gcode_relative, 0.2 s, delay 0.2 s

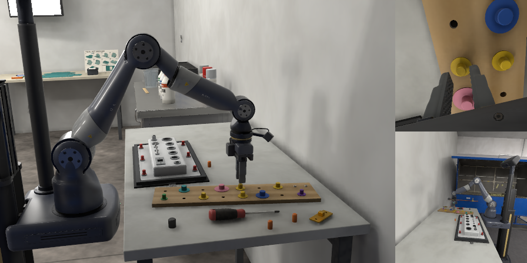R 564 -27 52, -1 1 -100, -1 -100 -1, 24. Base. Camera 237 -1196 531, 16 95 -26, 99 -17 -3

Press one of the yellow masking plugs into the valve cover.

G4 P0
